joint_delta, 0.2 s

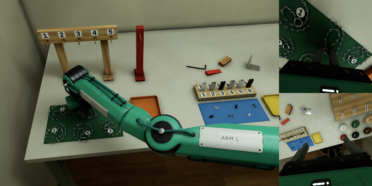R joints 116 13 -93 81 114 -97 69, 578 16 345, 0 0 -100, 0 -100 0, 110. L joints 34 73 -15 34 66 -89 -16, 389 920 15, 0 0 -100, 54 -84 0, 21. Torso joints 568. Camera -179 701 791, 66 0 -75, 1 -100 0

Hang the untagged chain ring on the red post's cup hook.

R500499500499500500500500 L504498498496498500498500
